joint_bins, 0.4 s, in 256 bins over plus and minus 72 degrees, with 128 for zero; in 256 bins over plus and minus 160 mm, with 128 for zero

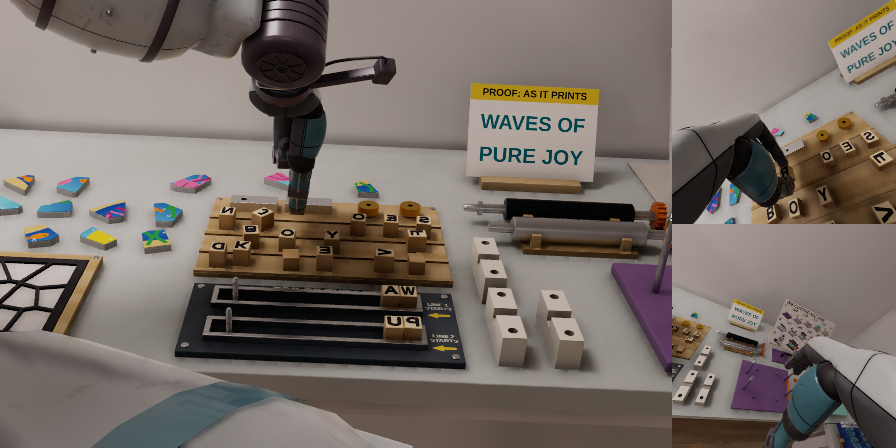R joints 128 63 -62 101 -105 89 -146, 774 -385 313, 0 0 -100, 100 0 0, 119, tips 21 -14 152, 30 130 154, 6 130 155. L joints 147 26 -121 88 70 -68 96, 910 112 63, 1 -1 -100, -89 -46 0, 5, tips 22 -40 153, 24 -78 154, 9 -54 85. Torso joints 280. Camera 26 -273 502, 84 32 -45, 37 -93 5

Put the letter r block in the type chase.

128 128 128 128 128 128 128 255 128 128 128 128 128 128 128 128 128 131 124 129 144 126 121 144 0 128 128 128 128 128 128 128 128 125 128
